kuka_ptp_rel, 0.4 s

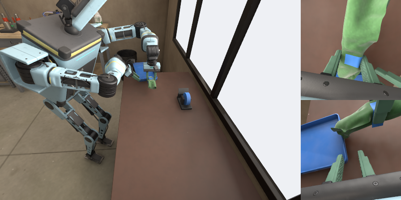R joints 103 -14 -97 100 -148 87 -92, 396 215 51, 62 33 -72, 47 -88 0, 32. L joints 127 40 -103 103 96 -82 -7, 506 192 82, 0 0 -100, -93 -36 0, 42. Torso joints 402. Base. Camera 744 -648 634, -21 73 -65, 95 30 3

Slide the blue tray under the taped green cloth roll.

R: PTP_REL {A1 -0.05, A2 0.16, A3 -0.02, A4 0.12, A5 -0.04, A6 -0.07, A7 0.02}
L: PTP_REL {A1 -0.24, A2 -2.02, A3 0.18, A4 -1.37, A5 0.29, A6 0.02, A7 0.17}
L: GRIP(32.2)
SET_base({forward -2.1, left 7.2, turn_left 0.73})
